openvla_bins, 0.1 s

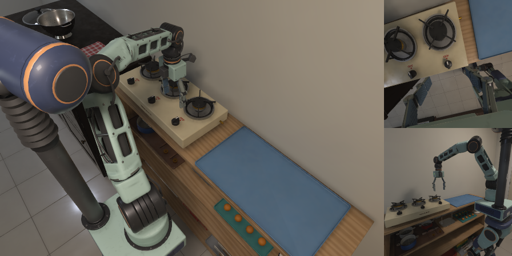R -75 -129 1083, -2 65 76, 65 58 -49, 100. Base. Camera 980, 1 -65 -76

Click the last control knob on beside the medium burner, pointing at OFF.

done
